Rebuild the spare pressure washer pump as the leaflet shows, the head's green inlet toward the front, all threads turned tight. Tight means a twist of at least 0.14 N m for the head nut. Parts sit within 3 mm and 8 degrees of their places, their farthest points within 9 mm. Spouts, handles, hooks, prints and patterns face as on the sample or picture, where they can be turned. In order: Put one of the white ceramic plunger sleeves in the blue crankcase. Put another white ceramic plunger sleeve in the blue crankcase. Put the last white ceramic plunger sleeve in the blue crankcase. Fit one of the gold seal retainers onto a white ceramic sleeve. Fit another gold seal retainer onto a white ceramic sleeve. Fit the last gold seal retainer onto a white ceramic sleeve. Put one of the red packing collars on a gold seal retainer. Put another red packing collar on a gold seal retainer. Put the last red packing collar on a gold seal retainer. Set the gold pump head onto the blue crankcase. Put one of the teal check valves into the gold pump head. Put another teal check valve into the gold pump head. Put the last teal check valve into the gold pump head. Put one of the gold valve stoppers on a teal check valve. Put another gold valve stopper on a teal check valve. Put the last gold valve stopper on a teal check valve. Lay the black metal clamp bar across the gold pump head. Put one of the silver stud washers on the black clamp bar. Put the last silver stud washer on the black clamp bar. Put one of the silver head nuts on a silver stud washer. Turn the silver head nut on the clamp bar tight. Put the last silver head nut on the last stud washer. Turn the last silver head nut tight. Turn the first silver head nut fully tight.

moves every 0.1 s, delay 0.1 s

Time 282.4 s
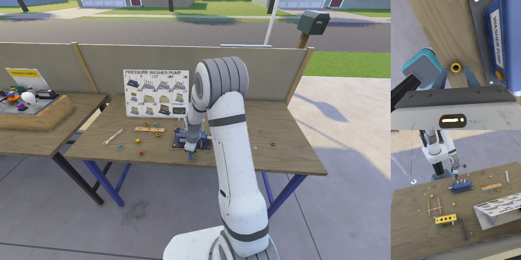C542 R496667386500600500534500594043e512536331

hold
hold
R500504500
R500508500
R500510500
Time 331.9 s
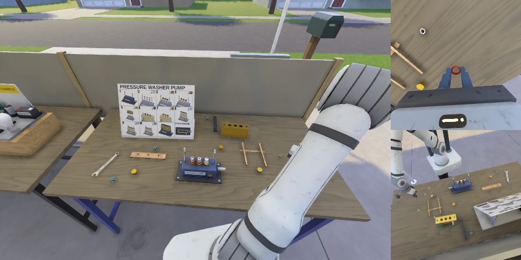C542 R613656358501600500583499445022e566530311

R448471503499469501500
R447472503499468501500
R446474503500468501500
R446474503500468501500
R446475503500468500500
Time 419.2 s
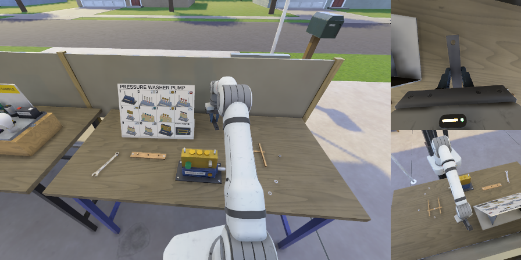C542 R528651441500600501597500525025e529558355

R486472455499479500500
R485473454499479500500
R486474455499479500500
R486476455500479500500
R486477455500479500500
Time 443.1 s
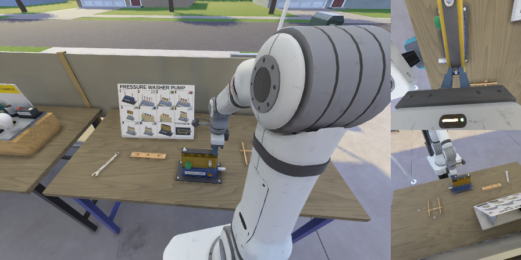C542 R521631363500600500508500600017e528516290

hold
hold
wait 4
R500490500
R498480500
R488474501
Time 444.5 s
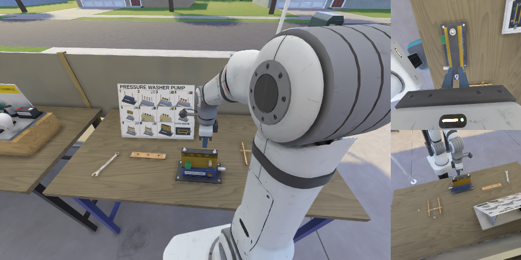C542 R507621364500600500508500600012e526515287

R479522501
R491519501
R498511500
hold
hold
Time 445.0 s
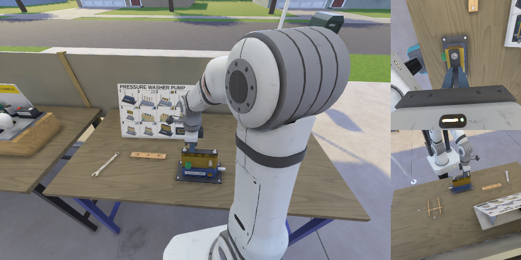C542 R496630365500600500508500600012e521517294

hold
R501503500
R500507500
R500510500
R500510500
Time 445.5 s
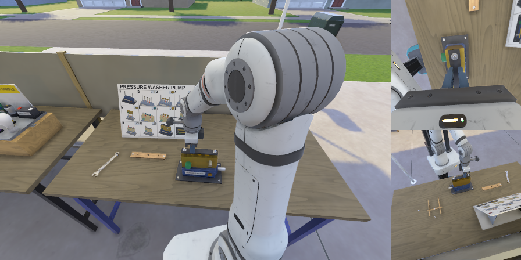C542 R496631365500600500508500600012e521517295

R500514500
R500517500
R500517500
hold
hold
R500507500
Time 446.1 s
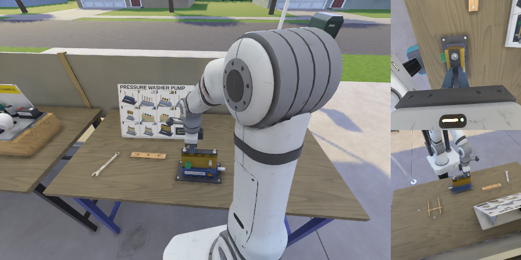C542 R496631366500600501508499600012e521517296

R500496501
R502486502
R507477504500499500500
R520481511500498500500
R533491519500497500517
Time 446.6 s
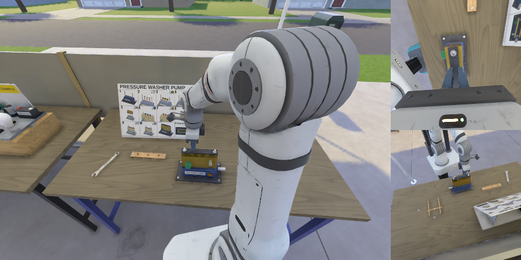C542 R500625367500600500507500600012e523517293

R543502526500497500500
R548508528500496500500
R550513530500496500500
R550515530500496500500
R549517530500496499500
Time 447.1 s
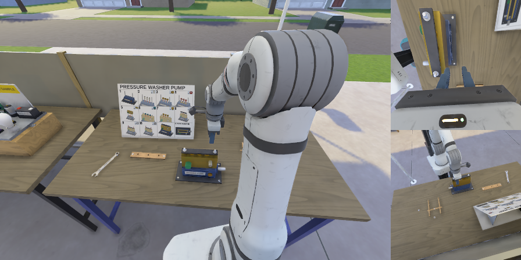C542 R523628380499600500501500600029e528519303

R549519529500495499500
R549521529500495499500
R548521529501496500500
R547522529501496499500
R547523528501496499500
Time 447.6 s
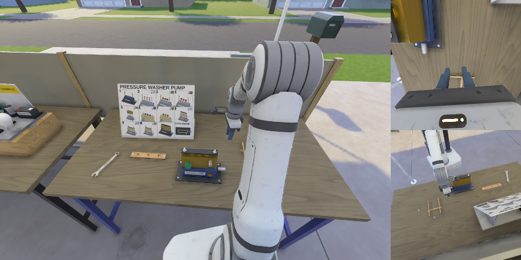C542 R547638395499600500493500600029e536527320

R547525528500496499500
R547525528500497500500
R546527528500496500500
R545528527501496500500
R544530526501496499500
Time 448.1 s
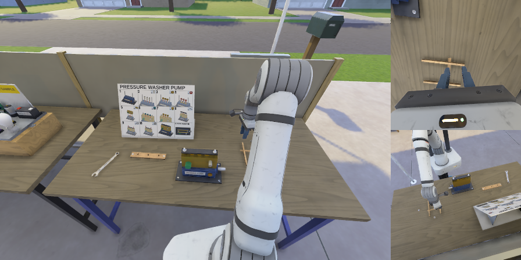C542 R570651408499600499486501599029e549540336

R542532525501497499500
R535534521500497499500
R526533516500498500500
R515527509
R506520504
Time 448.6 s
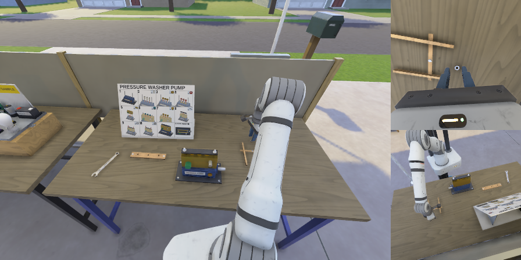C542 R586667418499600499482501598029e559555347

R500511500
R499504500
hold
hold
R500505500
R500509499500500500471
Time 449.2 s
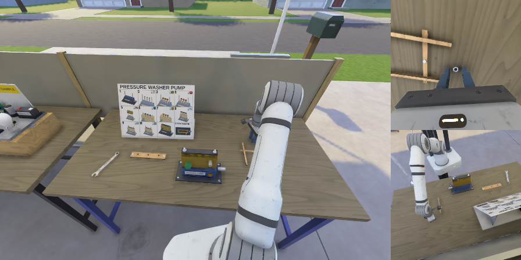C542 R586669418500600500482500598029e559557348

R500509499
hold
hold
hold
hold
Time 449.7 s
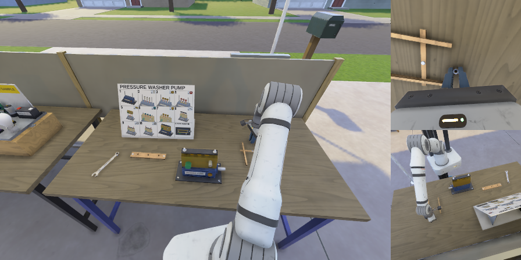C542 R586672418500600500482500598012e559558349

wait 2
R498490499500499500500
R494479497500497500500
R482467491501492500500
R469464484500486500500
R460463479500482500500
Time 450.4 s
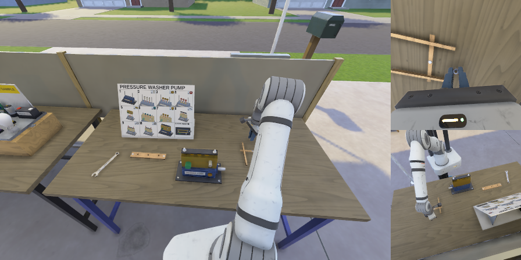C542 R579661414500600500472500596012e554549343

R456465476499480500500
R455467475499479500500
R453469475500478500500
R453471475500478501500
R454472475499479501500
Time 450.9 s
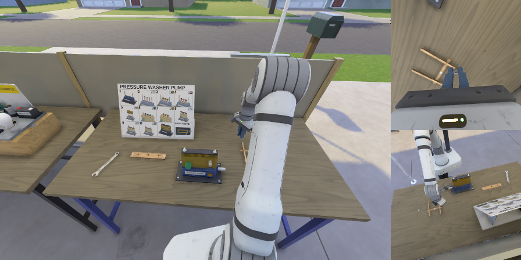C542 R557645402500600501440500580012e541533329

R454473476499479500500
R454475476500479500500
R453476475500479501500
R454476475499479501500
R454477476499479500500
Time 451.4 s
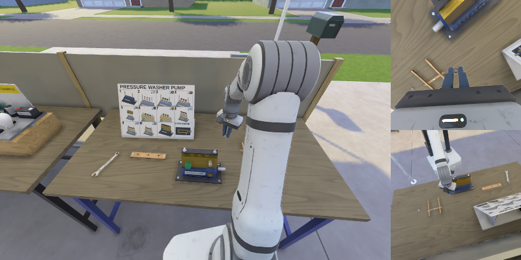C542 R534633390500600500415500553012e531523313

R453478476500478500500
R453479475500478501500
R454480475500479501500
R454482475499479501500
R454484476499479500500
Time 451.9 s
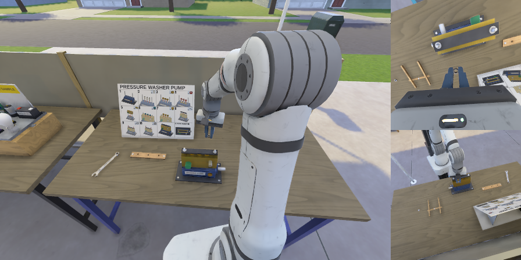C542 R510623378500600501402500519012e525518299

R453486475499479500500
R454489476500479501500
R460495479500482501500
R468503483500485501500
R480510490500491500500
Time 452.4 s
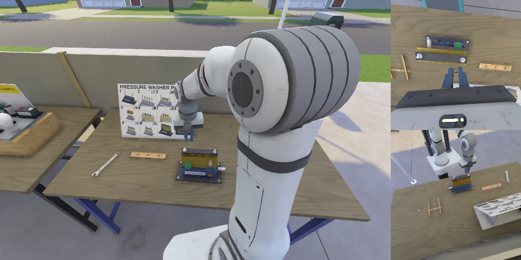C542 R490619367500600500401500486012e521517292

R490514495
R498511499
hold
hold
hold
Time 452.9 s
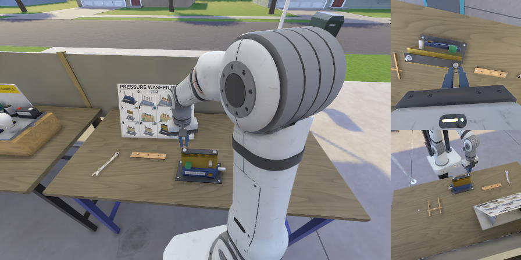C542 R487623365500600500402500482012e520517293

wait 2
R500508500
R500515500
R500515500499499500500
R500510500
R500507500
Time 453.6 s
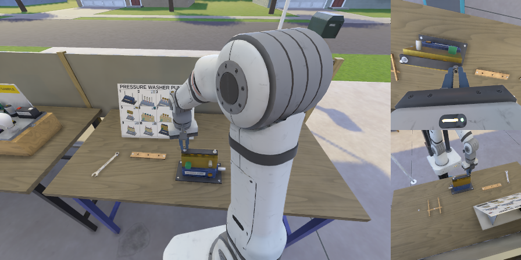C542 R487628365500600500402500482012e519518296

R500507500
R500505500
hold
hold
R500501500500523500500
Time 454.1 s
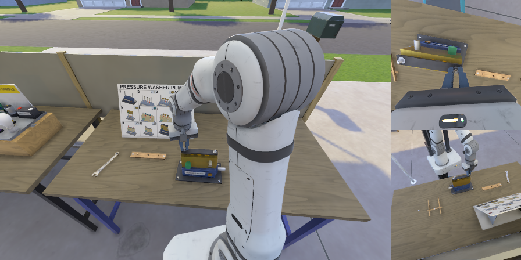C542 R487629366500600500402500482012e518518297

R500501500500547500500
R500501500500560500500
R500501500501561500500
R500501500501562500500
R500501500500562500500
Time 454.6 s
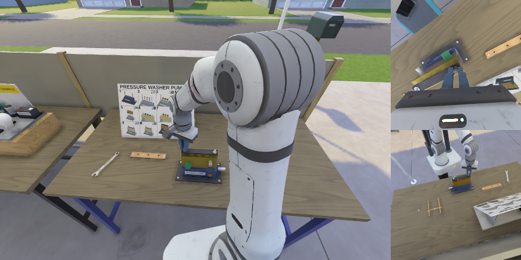C542 R487629366500600500425500567012e518518297

R500501500500561500500
R500501499501561500500
R500501499500562500500
R500501499500562500500
R500501499500562499500
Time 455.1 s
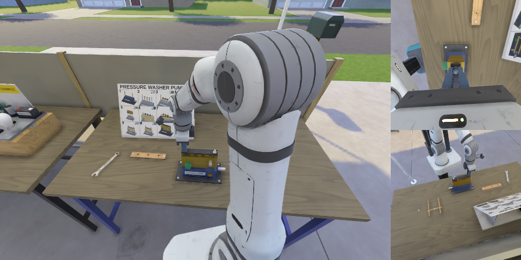C542 R487629366500600500520500598012e518518297

R500501499500561499500
R500501499500561500500
R500501499500561500500
R500501499500562499500
R500501499500562500500
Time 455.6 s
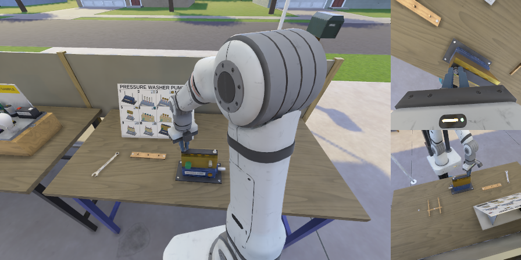C542 R487630366500600500595500532012e518518296

R500501499500562500500
R500501499500561500500
R500501499500561500500
R500501499499561500500
R500501499500561500500
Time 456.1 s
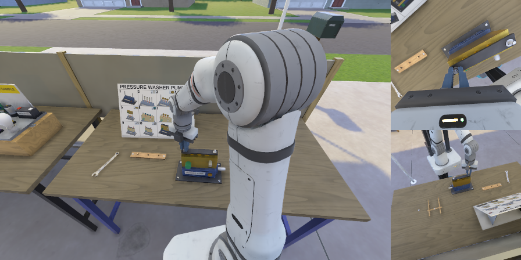C542 R487630366500600500575500434012e518518297

R500501499500561500500
R500501499500561500500
R500501499500562500500
R500501499500562500500
R500501499500561500500
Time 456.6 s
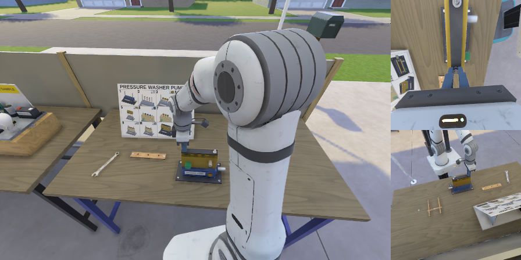C542 R487630366500600500480500402012e518518297

R500500499500561500500
R500500499500554500510
R500500499500515500508
R500500500500472500500
R500500500500446500500
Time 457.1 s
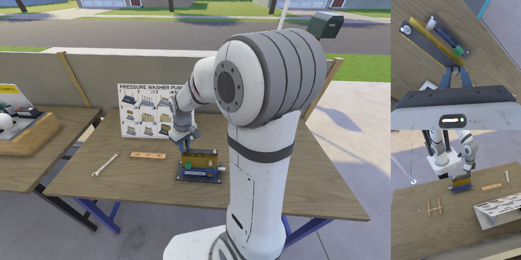C542 R487630365500600500438500421020e518518297

R500500500500441500500
R500500500500441500500
R500500500500441500500
R500500500499440500500
R500500500499440500500
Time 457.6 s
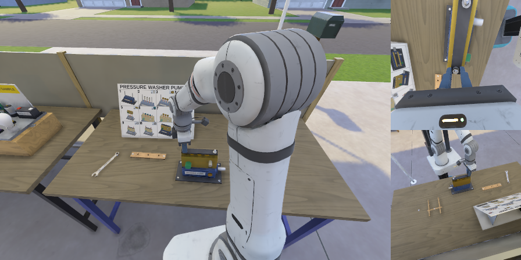C542 R487630365500600500534500406020e518518296

R500500500500441500500
R500500500500441500500
R500500500500441500500
R500500500500440500500
R500500500500440500500
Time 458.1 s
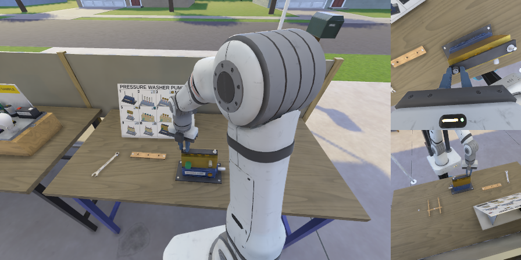C542 R487630366500600500595500470020e518518297

R500499500500441500500
R500500500500441500500
R500500500500441500500
R500500500500440500500
R500500500500441500500
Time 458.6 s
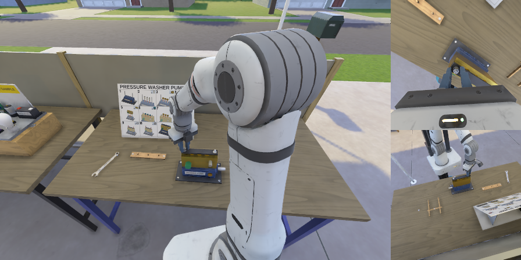C542 R487630366500600500568500573020e518518296

R500500500500441500500
R500500500500441500500
R500500500500440500500
R500500500500440500500
R500500500500441500500
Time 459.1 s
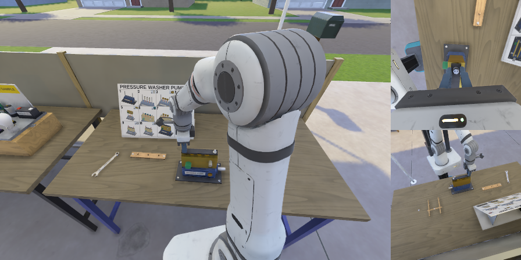C542 R487630366500600500473500596020e518518297

R500500500500441500500
R500500500500441500500
R500500500500440500500
R500500500500440500500
R500500500500443500480
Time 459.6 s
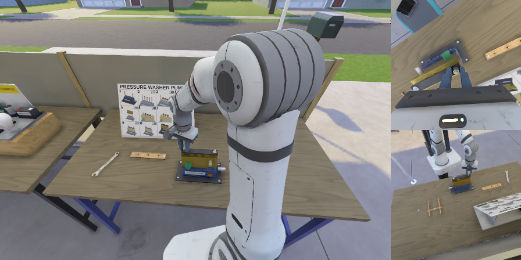C542 R487630366500600500407500537020e518518297

R500501500500456500500
R500503501500471500500
R500503501500485500500
hold
hold
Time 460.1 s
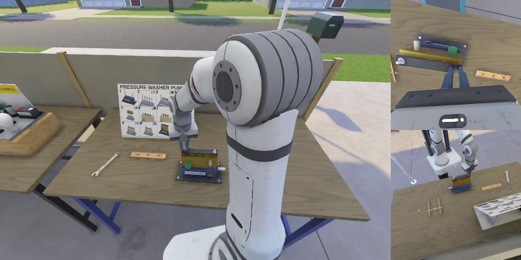C542 R487630366500600500402500481013e518518297

hold
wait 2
R500503501500524500500
R500503501500547500500
R500503501501561500500
R500503501501562500500
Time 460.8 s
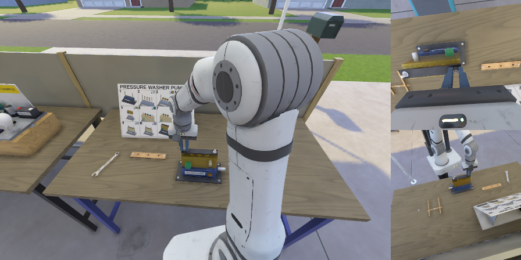C542 R487630366500600500405500530013e518518297

R500503501500562500500
R501503501500562500500
R501503500500562500500
R501503500500562500500
R501503500500563500500
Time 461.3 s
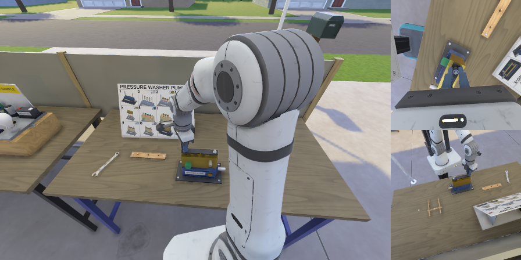C542 R487630366500600500477500597013e518518297

R501503500500563500500
R501503500500562499500
R501502500500562499500
R501502500500562500500
R501502500500562500500
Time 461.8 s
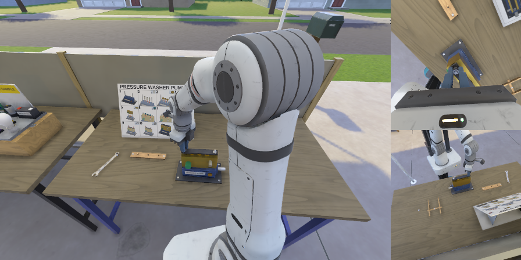C542 R487630366500600500573500568013e518518297

R501502500500562500500
R501502499500563500500
R500502499500563500500
R500502499500562500500
R500502499500562500500
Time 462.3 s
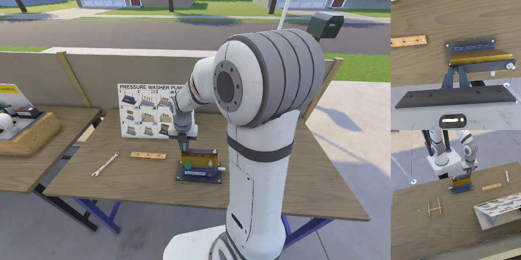C542 R487630366500600500596500471013e518518297

R500502499500562500500
R500502499500562500500
R500502500500562500500
R500502500500563500500
R500502500500563500500
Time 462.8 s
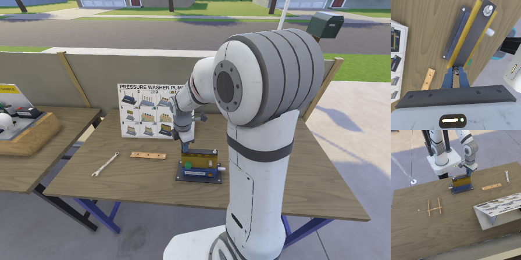C542 R487630366500600500523500403013e518518297

R500502500500562500500
R500502500500562500500
R500502500500562500500
R500502500500555500510
R500502500500516500507
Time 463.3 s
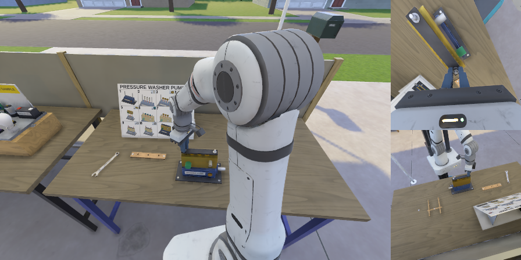C542 R487630366500600500430500429015e518518297

R500502500500473500500
R500500500500446500500
R500499500500440500500
R500500500500439500500
R500500500500439500500
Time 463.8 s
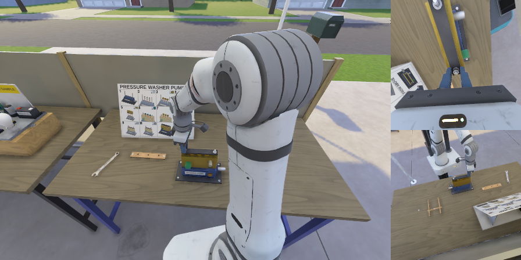C542 R487631366500600500497500400020e518518297

R500500500500439500500
R500500500500439500500
R500500500500439500500
R500500500499439500500
R500500500499439500500
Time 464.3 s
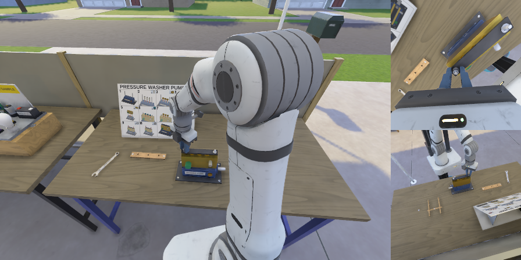C542 R487631366500600500585500447020e518518297

R500500500500439500500
R500500500500440500500
R500500500500440500500
R500500500500439500500
R500500500500439500500
